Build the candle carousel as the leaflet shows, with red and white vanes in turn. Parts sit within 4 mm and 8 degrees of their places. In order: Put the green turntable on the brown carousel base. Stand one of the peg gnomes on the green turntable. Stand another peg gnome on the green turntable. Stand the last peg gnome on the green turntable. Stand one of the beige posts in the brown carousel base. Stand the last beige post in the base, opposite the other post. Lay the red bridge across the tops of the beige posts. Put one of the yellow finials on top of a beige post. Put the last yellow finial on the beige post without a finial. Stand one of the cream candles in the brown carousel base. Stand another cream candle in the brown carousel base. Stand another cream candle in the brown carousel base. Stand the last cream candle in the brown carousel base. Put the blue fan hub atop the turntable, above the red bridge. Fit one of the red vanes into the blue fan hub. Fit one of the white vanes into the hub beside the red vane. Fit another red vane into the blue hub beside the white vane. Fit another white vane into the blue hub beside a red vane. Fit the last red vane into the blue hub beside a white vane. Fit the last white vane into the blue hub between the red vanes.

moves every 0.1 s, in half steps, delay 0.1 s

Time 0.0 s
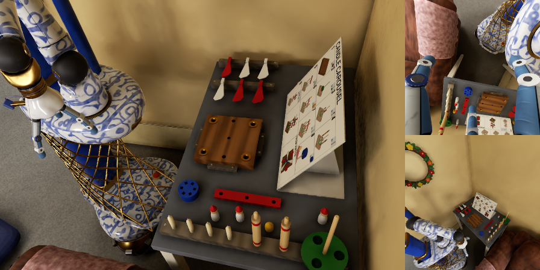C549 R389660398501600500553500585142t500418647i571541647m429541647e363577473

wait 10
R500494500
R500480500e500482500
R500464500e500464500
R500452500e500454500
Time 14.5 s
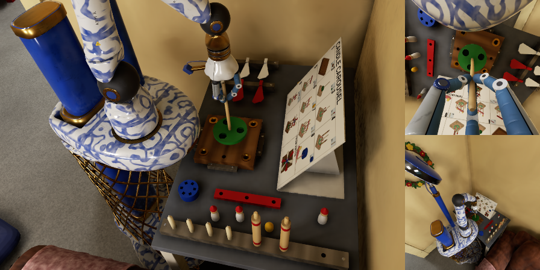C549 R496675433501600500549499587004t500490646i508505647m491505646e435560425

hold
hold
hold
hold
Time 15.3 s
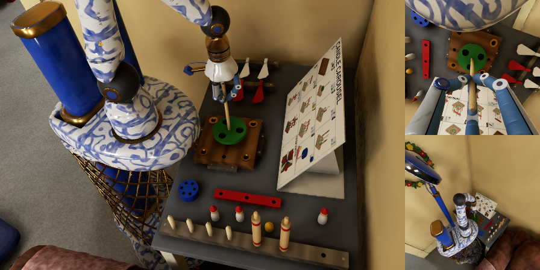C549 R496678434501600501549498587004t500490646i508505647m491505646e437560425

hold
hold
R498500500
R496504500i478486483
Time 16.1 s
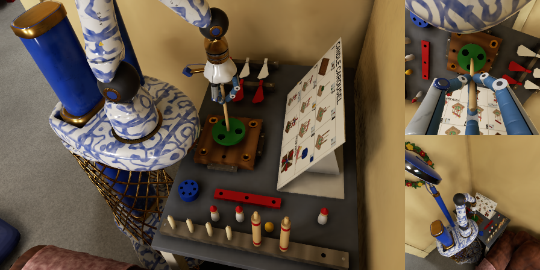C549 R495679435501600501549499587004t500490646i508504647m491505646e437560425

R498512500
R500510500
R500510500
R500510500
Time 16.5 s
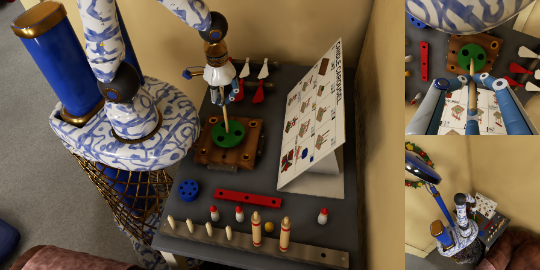C549 R494682435501600501549499587004t500490646i508504647m491505646e439560424

R500512500
R500512500
R500510500
hold
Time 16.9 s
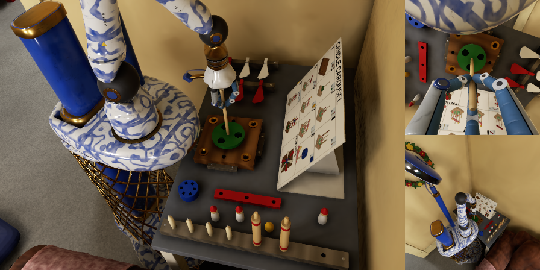C549 R494684435501600501549499587004t500490646i508504647m491505646e441560424

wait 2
R500500500t500509495i488493492m512494493
Rt500501500i499500500m501500500
Rt500499500i501500500m499500500
Rt500498500i501500500m499501500
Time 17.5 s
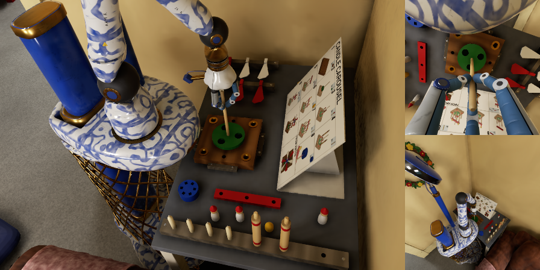C549 R495685435501600501549498587006t500489646i509505647m490506647e442561424

Rt500498499i501500499m499501499
Rt500498499i502501499m498501499
Rt500491500i509505499m492505499
R500496500t500486501i513508500m488507500
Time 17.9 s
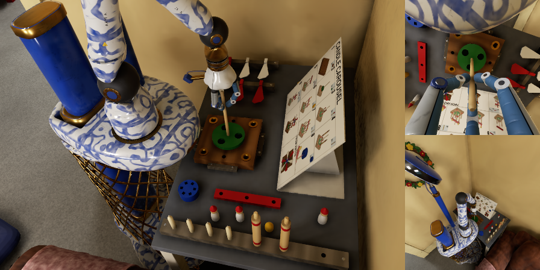C549 R495685435501600501549498587011t500486646i511506646m488507646e442561424

R500476500t500484501i515509501m486508501
R500452500
R498436500i506504500
R498436498
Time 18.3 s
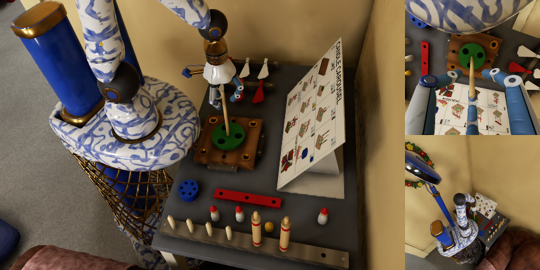C549 R495678435501600501549498587043t500470647i526514647m475514647e437560425

R499446494
R497462486
R489486461498506500500
R482506432494514497500
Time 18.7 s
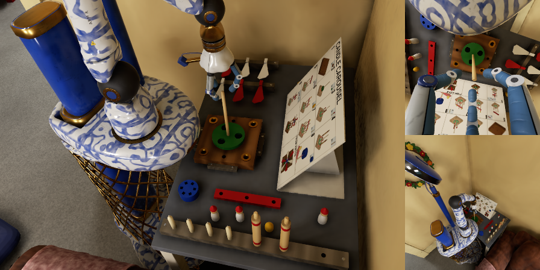C549 R494668433501600501549498587046t500469647i527516647m474515647e427559427

R479524412486532495500
R484536402479548492500
R494546401474556494500
R502550404472558496500
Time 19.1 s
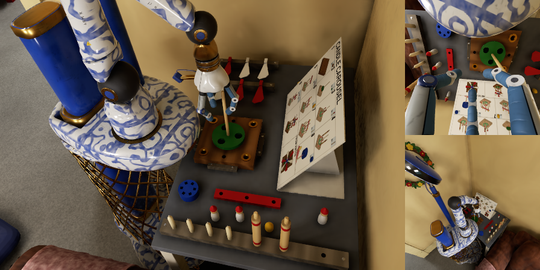C549 R490674414504599490570504571046t500469647i527516647m473515647e425559427

R506554404472558498500
R502558406472556500500
R494558407476546502500
R486558406480536502500
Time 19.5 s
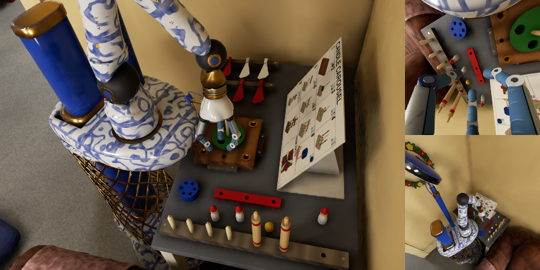C549 R490685393496596472592514537046t500469647i527516647m473515647e441560420

R478556408488522501500
R472558409
R469560415
R472562427
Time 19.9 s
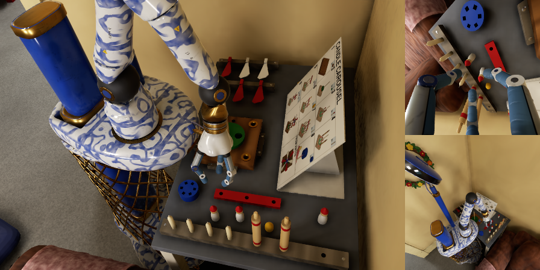C549 R485697374491594467596517523046t500469647i527516647m473515647e455565409

R482556454
R490548479e553530492
R497528494e536518503
hold
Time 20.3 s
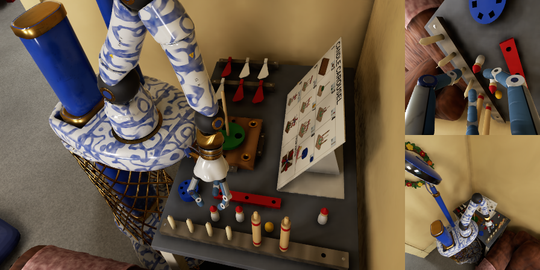C549 R482708366491594467596517523046t500469647i527516647m473515647e466572402

hold
hold
hold
R500524500t500505500i496498500m505497500
R498546498
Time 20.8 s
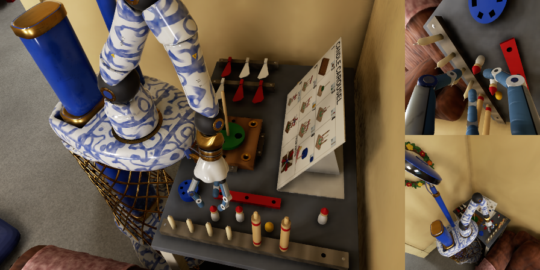C549 R482709366491594467596517523046t500469647i527516647m473515647e468573403

R498552498500498500500t500506500i496498500m505497500
R498544500t500505500i496498500m505497500
R498528502t500505500i496497500m505497500e530524501
Rt500505500i496497500m505497500e510508499
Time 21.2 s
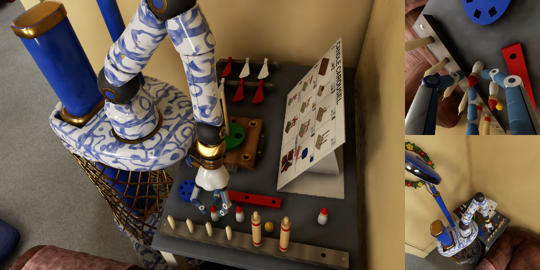C549 R481718365491594467596517524035t500475647i523514647m479512647e480581403

Rt500505500i496497500m505497500
Rt500505500i496498500m505497500
Rt500505500i496498500m505497500
Rt500505500i496498500m506497499
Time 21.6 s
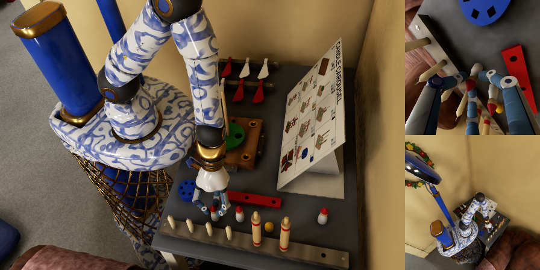C549 R481720366491594467596517524022t500481647i518510647m484509647e481582403

Rt500505500i496498500m506497499
Rt500502499i498499499m504498498
R498492500t500506497i492496496m508495495
R498484500t500510495i487493493m513492492
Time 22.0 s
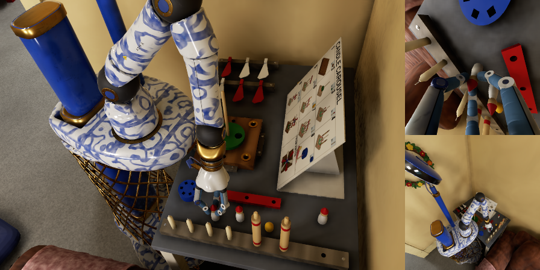C549 R481720366491594467596517524017t500485648i517509647m487507648e481582403

R500474500t500511494i486492492m514492491
R500472500
R500480500
Rm513492493
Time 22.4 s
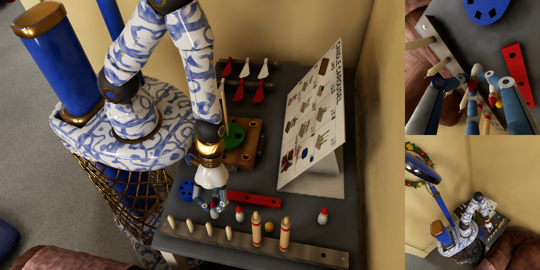C549 R481715366492594467596517524014t500486646i516509646m489507646e477578407

hold
hold
R507474515
R515448531
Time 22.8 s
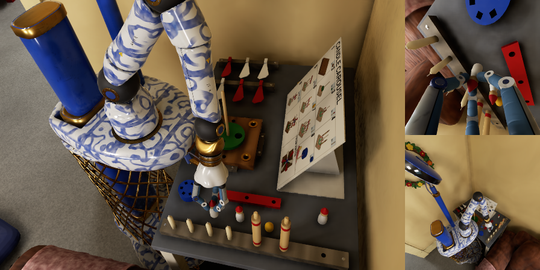C549 R481714365492594467596517524014t500486646i516509646m488507646e476577406

R522428550
R529422563
R536432577
R543446588
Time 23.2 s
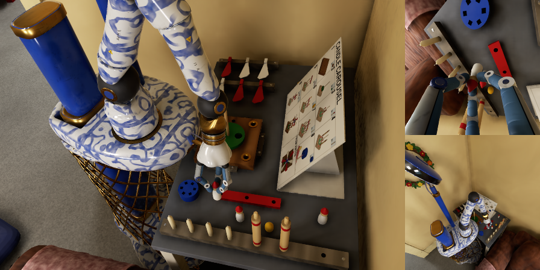C549 R486701375492594466596517524014t500486646i516509646m488507646e461568410

R548460596502496500500
R550470599504490500500
R550478601504478500500
R550484601506468501500
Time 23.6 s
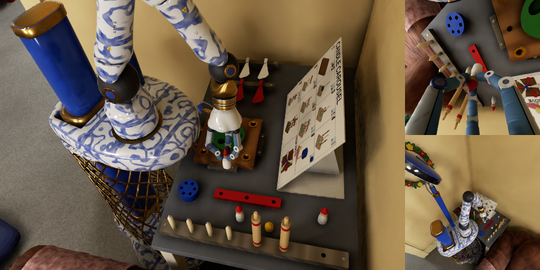C549 R495691394493594467595517527014t500486646i516509646m488507646e455564417

R549488603506464501500
R549490603506464501500
R545494604506466501500
R543496606506472501500
